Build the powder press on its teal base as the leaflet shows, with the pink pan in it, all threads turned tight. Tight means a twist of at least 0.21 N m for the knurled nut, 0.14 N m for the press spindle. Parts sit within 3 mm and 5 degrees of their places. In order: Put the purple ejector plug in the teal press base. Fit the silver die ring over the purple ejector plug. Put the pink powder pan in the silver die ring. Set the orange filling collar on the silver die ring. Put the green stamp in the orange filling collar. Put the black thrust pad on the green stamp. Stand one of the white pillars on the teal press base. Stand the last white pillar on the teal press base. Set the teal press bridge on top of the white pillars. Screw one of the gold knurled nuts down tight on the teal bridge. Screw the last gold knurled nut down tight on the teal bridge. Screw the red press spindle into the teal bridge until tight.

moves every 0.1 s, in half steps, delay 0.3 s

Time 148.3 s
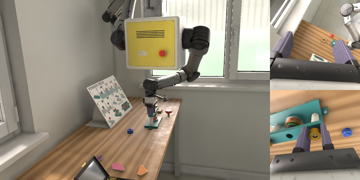C514 R518633613500600500463500407027e587577655 L485503727582557502502500400094e497438674

R500500500500626500500
R500500500500624500500e528566410
R500500500500622500500e519546430
R500500500500620502500e509522463
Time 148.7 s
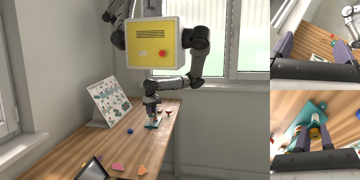C514 R518633613500600500414500449027e593587645 L485503727582557502502500400094e497438674

R500500500500620502500e505506489
R502500500500620500500e503502497
R502500500500620500500e502502499
R502500500500620500500e502500499
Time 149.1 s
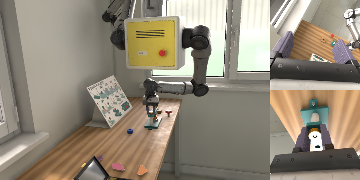C514 R518633613500600500405500532027e597596631 L485503727582557502502500400094e497438674

R502500500500620500500e500500498
R502500500500620500500e500500498
R502500500500620500500e500502498
R502500500500620500500e503504497
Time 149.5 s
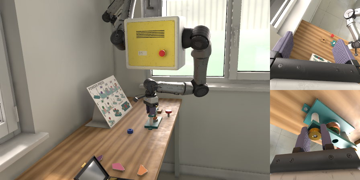C514 R518633613500600500462500593027e597597631 L485503727582557502502500400094e497438674

R502500499500620500500e501502496
R502500499500620500500e503502497
R502500499500620500500e501502496
R502500499500620500500e501496506
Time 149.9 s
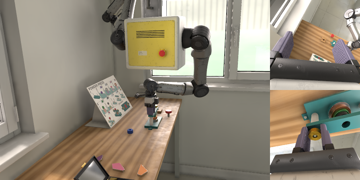C514 R518633613500600500545500590027e597597630 L485503727582557502502500400094e497438674

R502500499500620500500e500494508
R500500498500620500500e501498502
R500500498500620500500e501504496
R500500498500614500500e504514476
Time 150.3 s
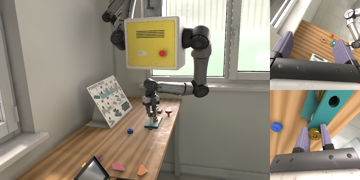C514 R518633613500600500597500526027e597597630 L485503727582557502502500400094e497438674

R500500498500590502500e504510482
R500500498500560502511e502500500
R500500498500530500500
hold
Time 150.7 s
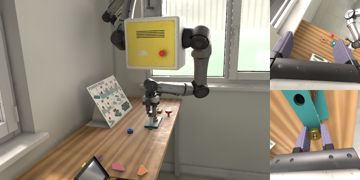C514 R518633613500600500585500447027e597598628 L485503727582557502502500400094e497438674

hold
hold
hold
R500500500500488500500
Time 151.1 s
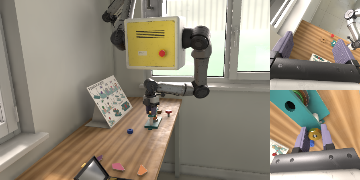C514 R518633613500600500573500431034e597599628 L485503727582557502502500400094e497438674

R500500500500448500500e493472546
R500500502500406500500
R499500504500384500500
R500500500498378500500
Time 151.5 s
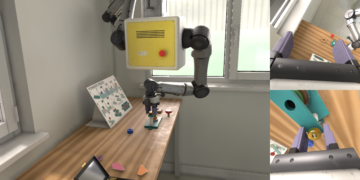C514 R518633612500600500577500436038e597598628 L485503727582557502502500400094e497438674

R500500498498378500500e464430582
R500500502500380500500
R500500502500380500500e475456543
R500498500500380500500e493488511
